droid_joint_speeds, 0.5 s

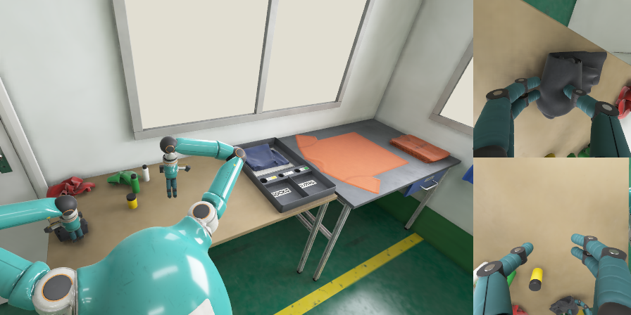R joints 127 93 -59 128 122 -103 -82, 370 -241 952, -1 0 -100, -89 46 1, 59, tips 0 -39 145, 12 37 147, -12 38 147. L joints 147 74 -106 132 -97 71 95, 483 160 833, 37 4 -93, 92 9 37, 36, tips 0 27 145, 12 -26 147, -12 -26 146. Torso joints 301. Base. Camera -448 132 1727, 62 -56 -55, -63 -77 8

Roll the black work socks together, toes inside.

[0.00, 0.00, 0.00, 0.00, 0.00, 0.00, 0.00, 0.52, 0.000, 0.000, 0.000, 0.000, 0.000, 0.000, 0.000, 0.000, 0.000, -0.02, -0.01, 0.00, -0.03, -0.01, -0.01, -0.02, 0.90, 0.000, -0.020, -0.004, 0.000, 0.019, -0.003, 0.000, 0.018, -0.003, 0.000, 0.000, 0.000, 0.000]
